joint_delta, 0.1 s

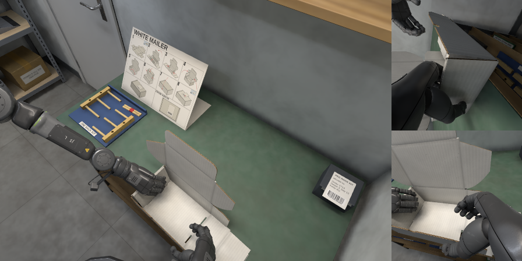R joints 62 83 -66 122 87 -32 56, 439 -238 114, 1 71 -71, 100 -6 -4, 64, tips 15 7 125, 21 87 125, 4 87 125, -12 88 122, -28 89 109. L joints 115 16 -138 99 -2 -5 65, 526 -22 37, 58 -9 -81, 15 99 0, 21, tips 15 -29 123, 21 -66 125, 4 -62 125, -12 -61 122, -28 -63 109. Torso joints 268. Base. Camera 332 -366 862, 46 38 -81, 64 -77 0

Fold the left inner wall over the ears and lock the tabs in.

R488506495489507531492501t500500500m500501500r500500500l500500500 L503502499501501502500484t502483496i500509498m500507498r500501500l500501500 B500500500
